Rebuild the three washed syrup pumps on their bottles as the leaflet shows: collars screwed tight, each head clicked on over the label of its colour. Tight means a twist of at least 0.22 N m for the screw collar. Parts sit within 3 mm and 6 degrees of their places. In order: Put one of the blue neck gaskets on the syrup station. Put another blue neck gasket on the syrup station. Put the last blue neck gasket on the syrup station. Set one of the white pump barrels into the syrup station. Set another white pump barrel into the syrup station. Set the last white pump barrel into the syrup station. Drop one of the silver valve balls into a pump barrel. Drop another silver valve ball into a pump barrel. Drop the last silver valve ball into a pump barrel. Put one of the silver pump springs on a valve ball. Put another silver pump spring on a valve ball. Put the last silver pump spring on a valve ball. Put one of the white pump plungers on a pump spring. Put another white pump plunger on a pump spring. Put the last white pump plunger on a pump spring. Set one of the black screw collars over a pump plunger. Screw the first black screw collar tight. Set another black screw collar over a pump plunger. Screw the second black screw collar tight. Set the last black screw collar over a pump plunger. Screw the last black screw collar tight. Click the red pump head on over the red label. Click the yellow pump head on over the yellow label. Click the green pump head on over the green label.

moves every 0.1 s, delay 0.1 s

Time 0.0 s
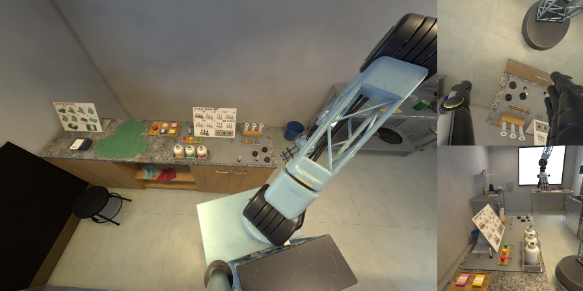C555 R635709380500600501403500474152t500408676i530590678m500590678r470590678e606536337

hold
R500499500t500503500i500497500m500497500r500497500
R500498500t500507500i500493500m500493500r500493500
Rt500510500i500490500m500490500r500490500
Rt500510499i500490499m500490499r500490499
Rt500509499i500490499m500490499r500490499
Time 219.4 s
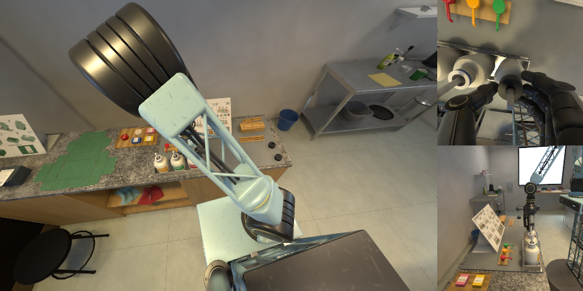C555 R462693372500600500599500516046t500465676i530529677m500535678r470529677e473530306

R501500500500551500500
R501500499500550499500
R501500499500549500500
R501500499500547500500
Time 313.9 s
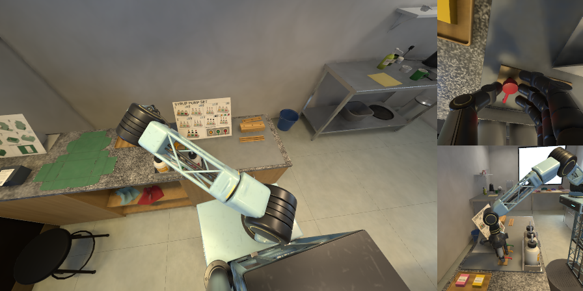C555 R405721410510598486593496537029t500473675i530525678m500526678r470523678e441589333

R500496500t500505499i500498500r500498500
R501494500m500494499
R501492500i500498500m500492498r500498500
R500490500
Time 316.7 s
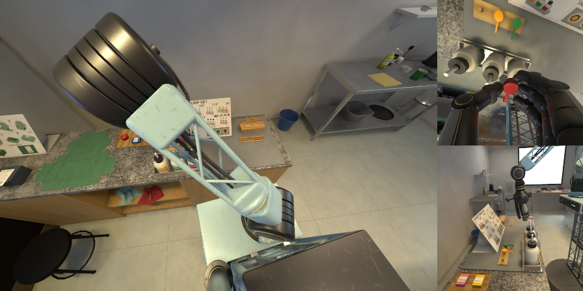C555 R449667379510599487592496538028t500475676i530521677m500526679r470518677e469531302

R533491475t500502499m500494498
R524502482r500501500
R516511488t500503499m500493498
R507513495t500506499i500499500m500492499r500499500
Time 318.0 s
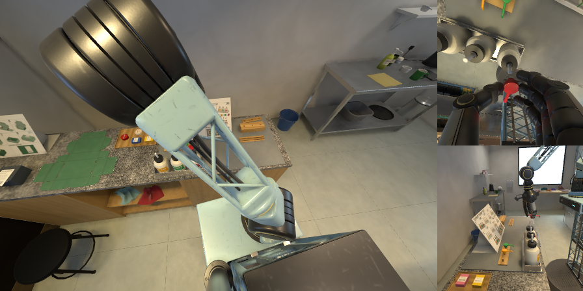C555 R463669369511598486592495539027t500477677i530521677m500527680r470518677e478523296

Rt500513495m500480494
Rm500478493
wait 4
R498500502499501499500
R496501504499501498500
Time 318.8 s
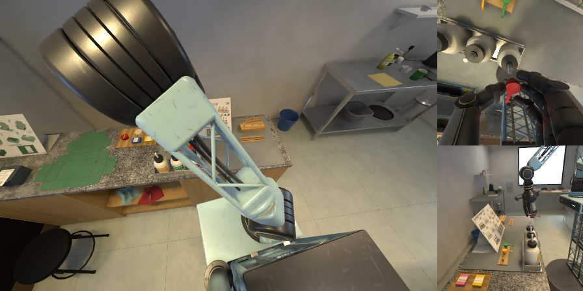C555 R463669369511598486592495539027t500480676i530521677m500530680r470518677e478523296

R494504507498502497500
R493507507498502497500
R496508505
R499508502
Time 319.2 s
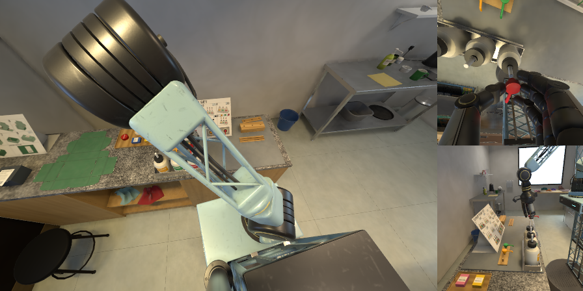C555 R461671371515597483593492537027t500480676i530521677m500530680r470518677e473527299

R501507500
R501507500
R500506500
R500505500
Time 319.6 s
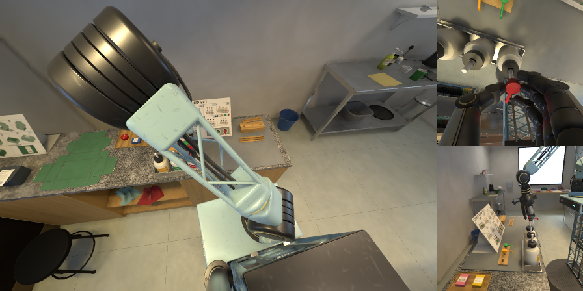C555 R460674372515597483593492537027t500480676i530521677m500530680r470518677e471529300

hold
hold
hold
R500503499
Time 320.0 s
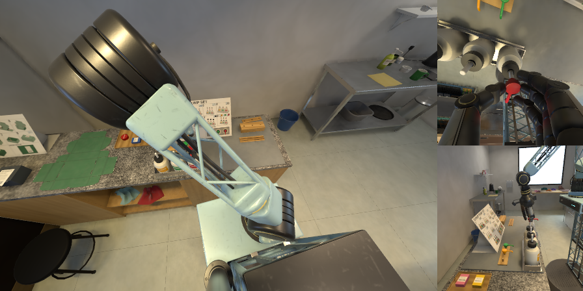C555 R460675372515597483593492537027t500480676i530521677m500530680r470518677e470530301

R500506500
R500507500
R500506500
R501507500
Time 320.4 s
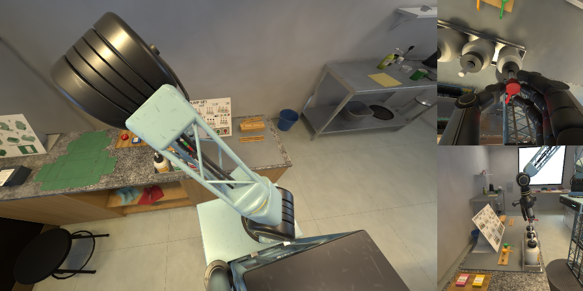C555 R460677372515597483593492537026t500480676i530521677m500530679r470518677e469531302

R501507500
R501507500
R501507499
hold
hold
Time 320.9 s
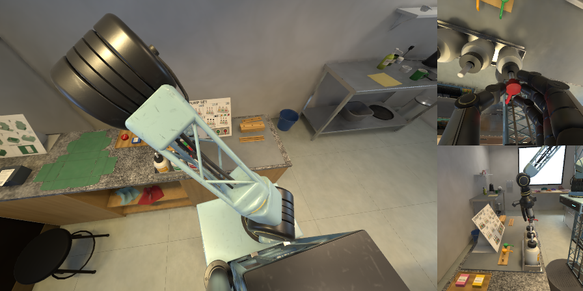C555 R460678372515597483593492537026t500481675i530521677m500531679r470518677e469531302

hold
R501504500
R501500500
R500497500
R501493499
R501491500
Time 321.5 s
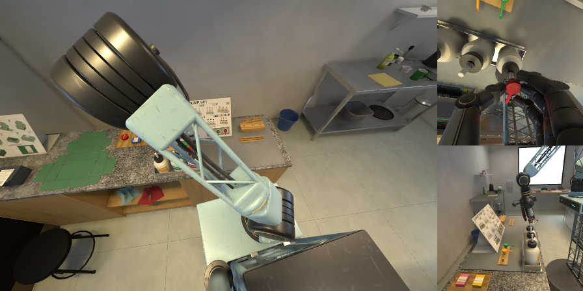C555 R460677372515597483593492537027t500481675i530521677m500531679r470518677e469530301

R500491500
R499494500
R500496500
hold
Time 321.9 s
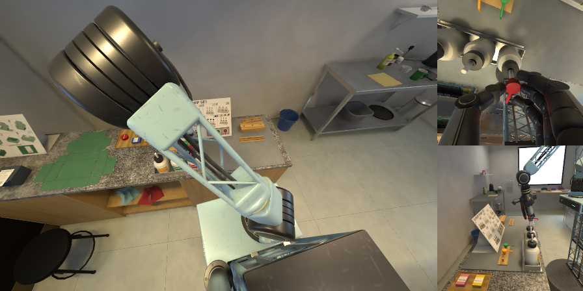C555 R460674371515597483593492537027t500480676i530521677m500530679r470518677e471529300

R500496500
hold
hold
R500501499t500510496m500484495
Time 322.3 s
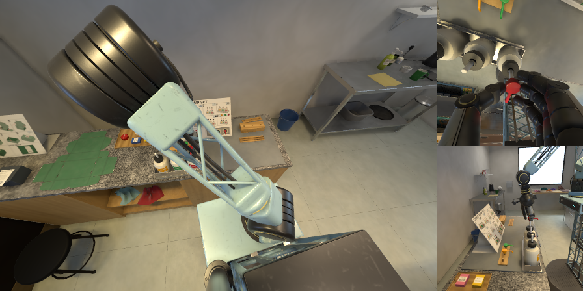C555 R460674371515597483593492537027t500480676i530521677m500530680r470518677e471529300

R500505499t500503499m500494499
R500507500t500499500m500501500
R500507500i500501500r500501500
R501504501t500499500i500502500m500501500r500502500e495504500
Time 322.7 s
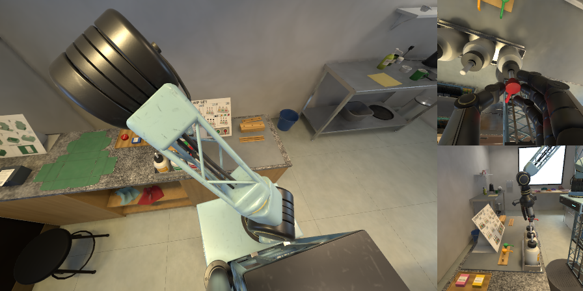C555 R460676371515597483593492537030t500479676i530521677m500532680r470518677e470530301

Rt500499500
Rt500497500i500504500m500502500r500504500
R500498500t500490499i500507500m500505498r500508500
R500493500t500488499i500510500m500507498r500511500
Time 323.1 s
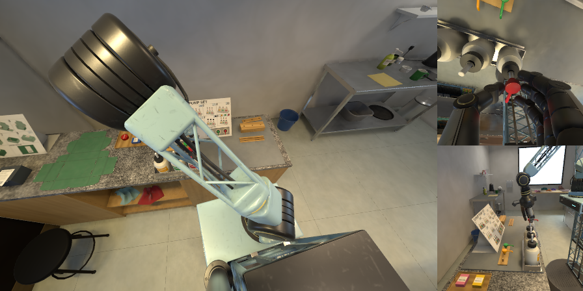C555 R460677372515597483593492537033t500477676i530524677m500533680r470521677e469531301

R500489500t500489500i500509501m500505499r500510501
R497482503m500502499
R493478509i500502500m500498500
R482487521m500497500
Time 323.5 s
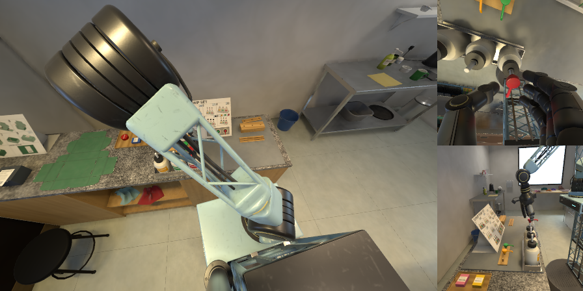C555 R459671373515597483593492537049t500466676i530533678m500538678r470532678e471529300

R471502532500500501500m500497500
R464515539m500497500
R464521540501500501500m500497500
R466525539501500502500
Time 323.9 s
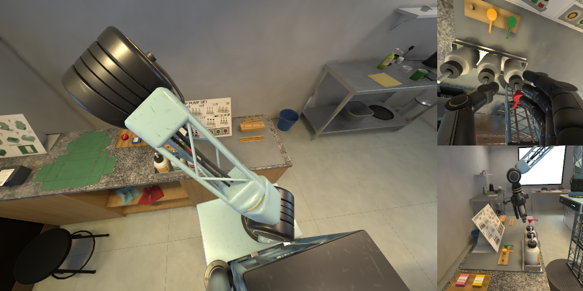C555 R447672386514597483593493537047t500465676i530533678m500535678r470532678e466535306

R466528538e476539529
R467532537501500502500
R467535534502500502500
R470538531
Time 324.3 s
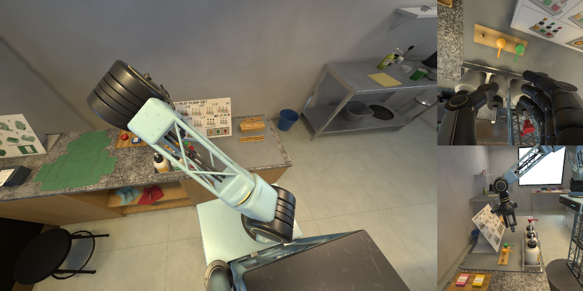C555 R433684401513598484593494537045t500465676i530533678m500533678r470532678e455552319

R475539528
R481540522501500502500
R487537516
R493532508
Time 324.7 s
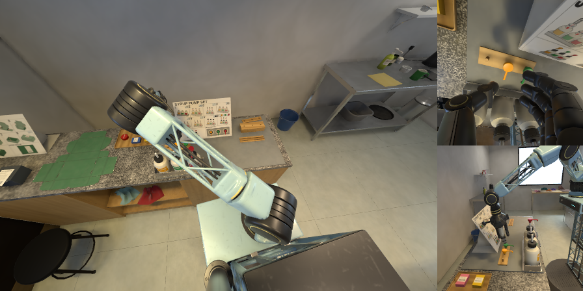C555 R423700412512598484593494537045t500465676i530533678m500533678r470532678e449569330

R498527502501501502500
R500519500
R501512499501500501500
R500505500
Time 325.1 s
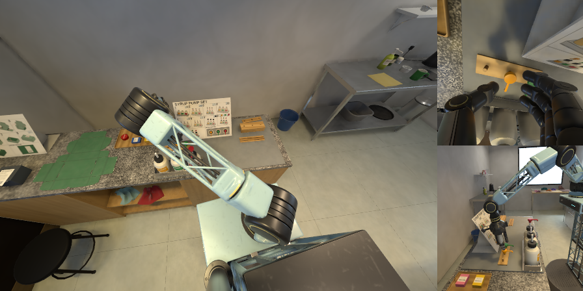C555 R422710413511598485593495536045t500465676i530533678m500533678r470532678e447577334

hold
hold
hold
R501505498e497503498
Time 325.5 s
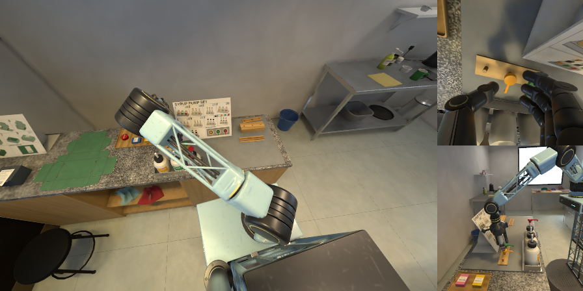C555 R422711414511598486593495536045t500465676i530533678m500533678r470532678e447577335

R502511497500499500500e496506498
R503518497
R503521498500499500500
R502518499
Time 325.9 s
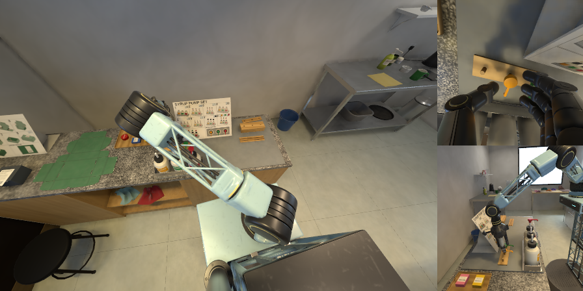C555 R422716413511598486593495537045t500465676i530533678m500533678r470532678e446580334

R500512500
R500505500
hold
hold
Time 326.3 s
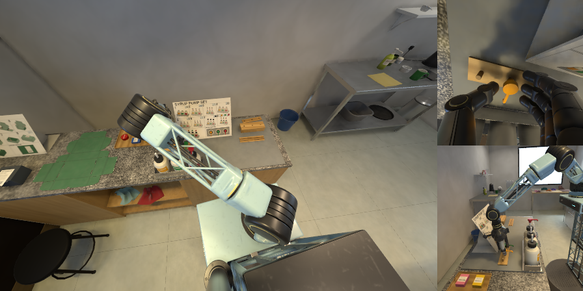C555 R423721412511598486593495538045t500465676i530533678m500533678r470532678e445583336

Rt500502500i500499501m500498500r500498500
Rt500506500i500496501m500495500r500494500
Rt500505500i500492500m500492500
Rt500505500i500494500m500495500r500494500
Rt500505500i500494500m500495500r500495500
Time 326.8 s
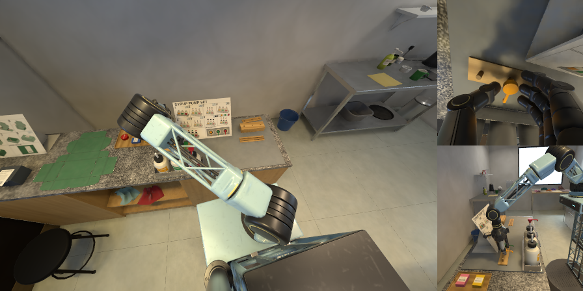C555 R423721412511598486593495538035t500469676i530528678m500528678r470527678e445583336

Rt500505500i500495500m500499500r500496500
Rt500501500i500499500r500499500
Rt500503499i500499499m500498499r500499499
Rt500505498i500499499m500496499r500498499
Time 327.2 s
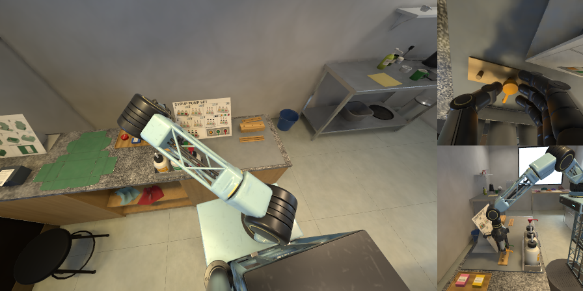C555 R423721412511598486593495538031t500473676i530524678m500527678r470523678e445583336

R500498500
R500496500t500506498i500497499m500494499r500497499
R500493500t500505499
R501492500
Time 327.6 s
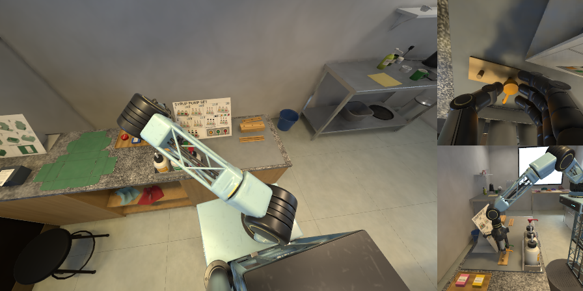C555 R422720412511598486593495538029t500475675i530522677m500526678r470521677e445582335

R501490500i500499500m500493498
R500489500r500499500
R500489500
R500491500i500499500
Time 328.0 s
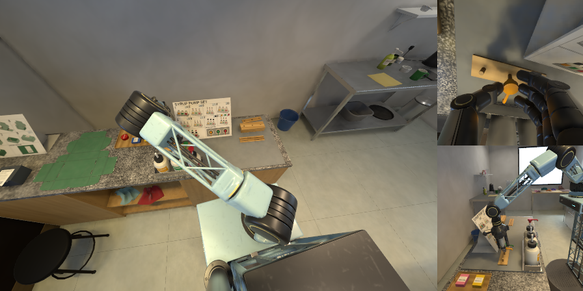C555 R422716412511598486593495538028t500475675i530521677m500526678r470520677e446580335

R501495500
hold
hold
hold
R499495500t500508498i500498500m500491498r500498500
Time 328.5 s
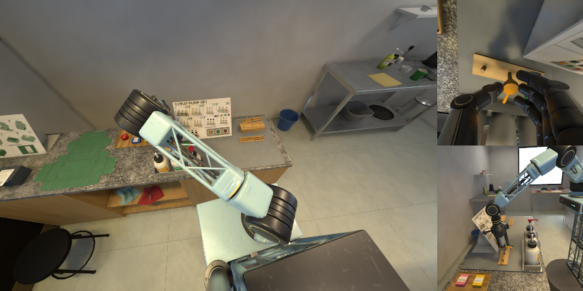C555 R423714412511598486593495538028t500475675i530520677m500526678r470519677e446578334

R499489500r500497500
R498480499m500490498
R497472496
R494464490t500505499m500491498
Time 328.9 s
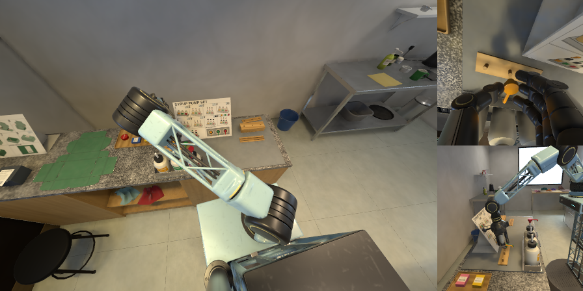C555 R422708412511598486593495538028t500476675i530518677m500527679r470517677e447576333

R492459482t500503500i500501501m500492498r500501501e502474477
R491457474t500501500i500502501r500502501
R492458468t500501500m500493498r500503501
R492461465t500501499i500502500m500494498
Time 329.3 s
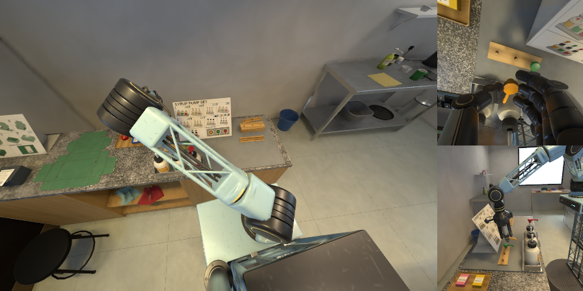C555 R419691404510598486593496538028t500475676i530519678m500526679r470518678e449564324

R491463462
R490466458t500501499m500495499
R491469456499499499500r500501500
R492473455t500504499m500494499r500500499e508476464
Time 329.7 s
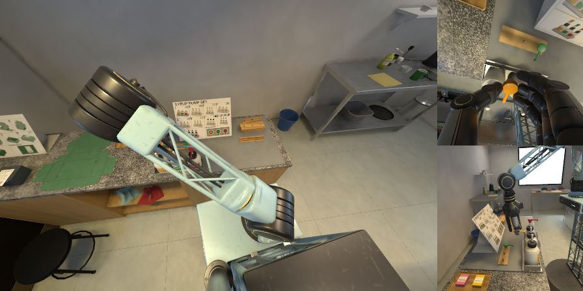C555 R415676387510599486593496538029t500473676i530521678m500526679r470520678e452550310

R492476456t500506499i500499500r500499500e509478465
R493481459t500507498i500498499m500493498r500498499e510481469
R494486464500499500500t500507498e509485475
R496496473t500505499i500499500m500494498
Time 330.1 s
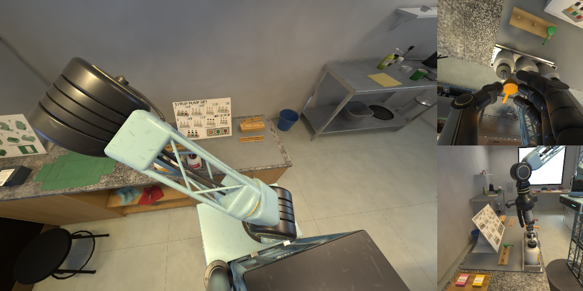C555 R412667369511598486592495538028t500474676i530520677m500526679r470519677e456541296

R498504481t500504499r500501500
R499509491
R500508498t500503499i500501500
R501505499499500500500t500502499m500494498
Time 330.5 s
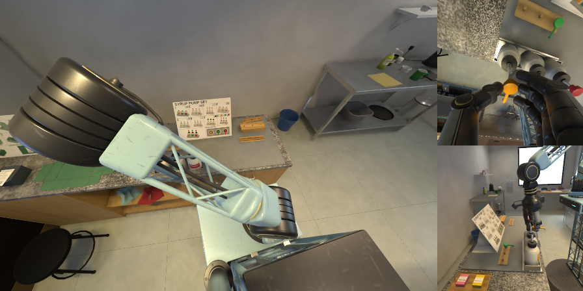C555 R411668362511598486592495539028t500474676i530520677m500526679r470519677e458538290

Rr500501501
hold
Rt500505498i500499500m500494498r500499500
Rt500507498m500493498
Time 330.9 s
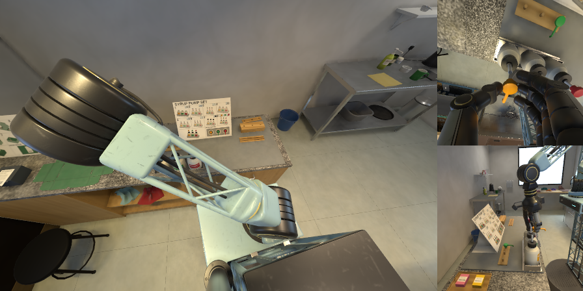C555 R411669362511598486592496539029t500473676i530520677m500525678r470520678e457539291

Rr500498499
R501500501i500499500
R501500502
hold
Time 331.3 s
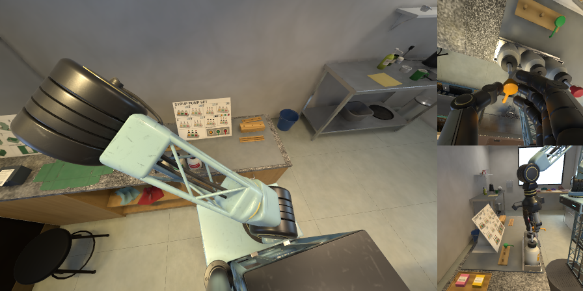C555 R411669362511598486592496539028t500475676i530519677m500526678r470518677e457539291

hold
Rt500505499m500493498
Rt500504499i500501500
Rt500517496m500487496
Rt500518495m500486495
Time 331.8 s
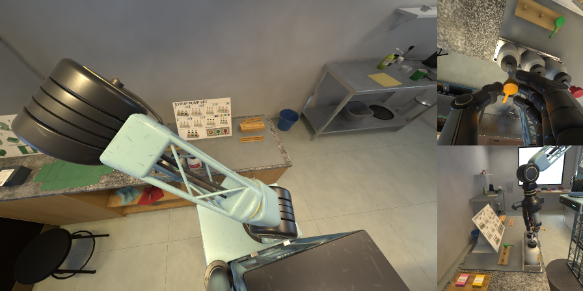C555 R411669362511598486592496539028t500474676i530519677m500526678r470518677e457539291

Rt500517496
Rt500514496m500482494
hold
Rt500512496m500480494
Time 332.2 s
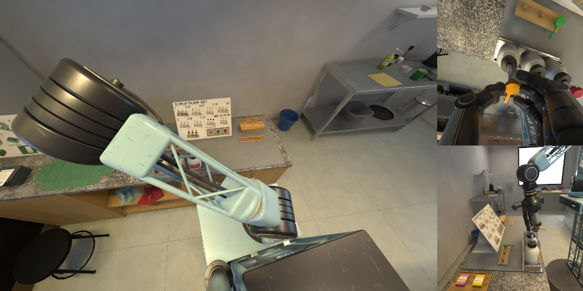C555 R411669362511598486592496539026t500479676i530520677m500529679r470518677e457539291

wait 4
R498500502500500499500
R496501505499500498500
R494504508498499497500
R494506508497499497500
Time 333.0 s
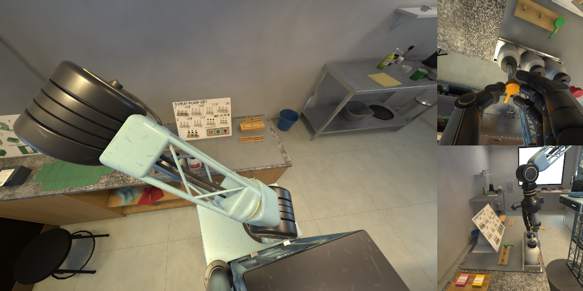C555 R410669363512598485592495539027t500479676i530520677m500529679r470518677e456540292

R496507505
R499507502
R500506500
R500506500
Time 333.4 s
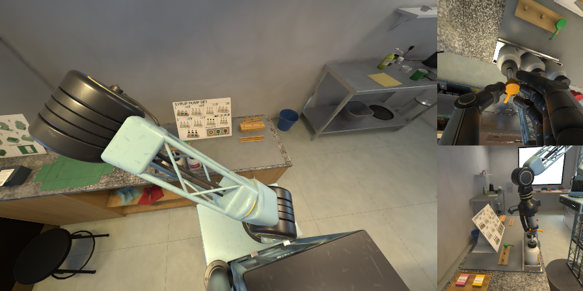C555 R409672365515597483591493540027t500479676i530520677m500529679r470518677e453545295

R500506500
R501505500
R501503500
hold
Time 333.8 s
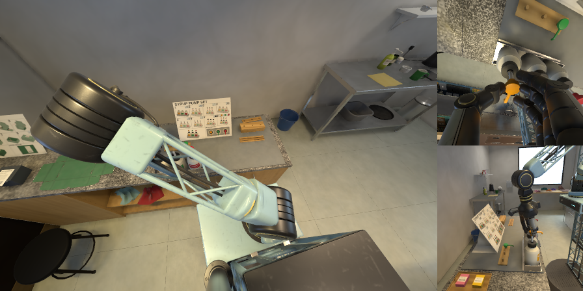C555 R409675365515597483591493540027t500479676i530520677m500529679r470518677e452546296

hold
hold
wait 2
R500499499
hold
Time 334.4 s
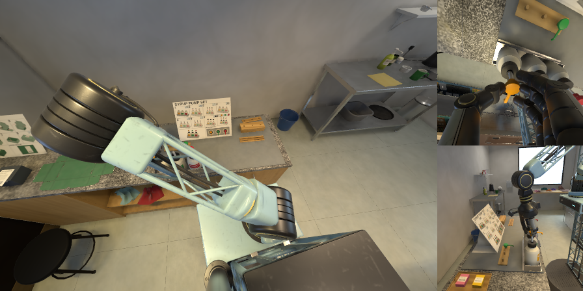C555 R409675365515597483591493540027t500479676i530520677m500529679r470518677e452546296

hold
hold
R501503500
R501506500
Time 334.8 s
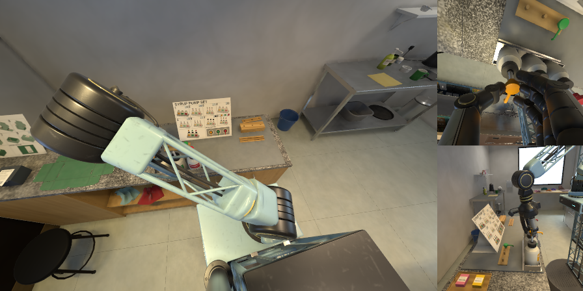C555 R409675365515597483591493540027t500479676i530520677m500529679r470518677e452546296

R500507500
R500506500
R501507500
R500507500
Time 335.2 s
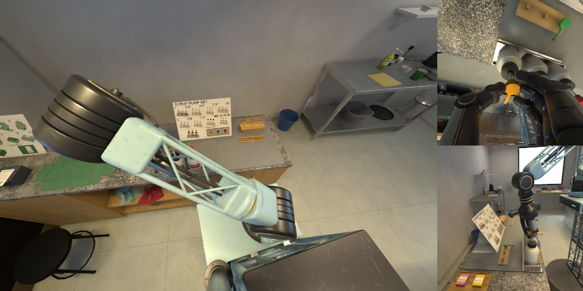C555 R408677365515597483591493540026t500480676i530520677m500529679r470518677e451547296

R500508500
hold
hold
hold
R501504500
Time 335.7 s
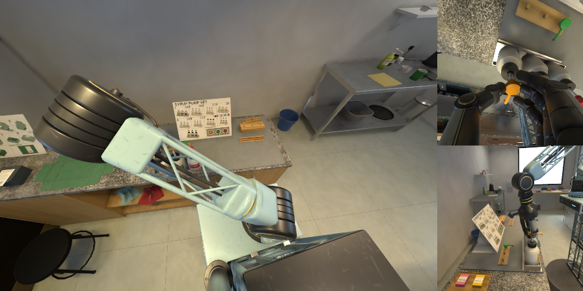C555 R408677366515597483591493540026t500480675i530520677m500530679r470518677e451547296

R501501500
R501497500
R501493499
R501491500
R501491500
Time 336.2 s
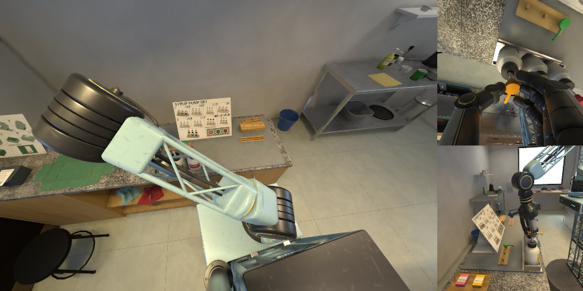C555 R409676365515597483591493540027t500480676i530520677m500529679r470518677e452546296

R500494500500500499500
R500496500
R500496500
hold
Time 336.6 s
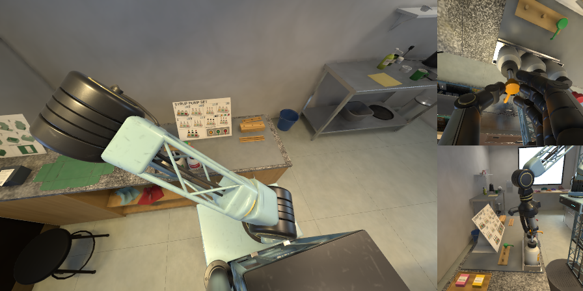C555 R409674365515597483591493540027t500479676i530520677m500529679r470518677e453545295

hold
R500501499t500506498m500490497
R500504499t500501500m500501500
R501507500t500499500i500501500r500501500
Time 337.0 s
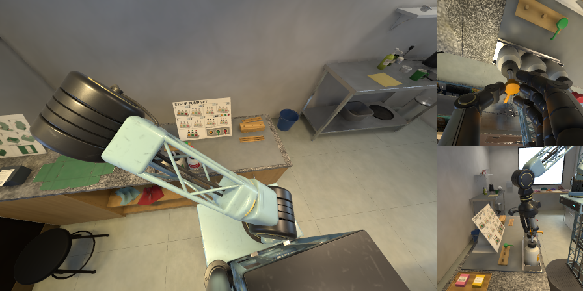C555 R408674365515597483591493540027t500479676i530520677m500529679r470518677e452545296

R500507500
R501505500t500498500i500502500m500500499r500502500
R501501500i500502500r500502500
Rt500494499i500505500m500504499r500506500
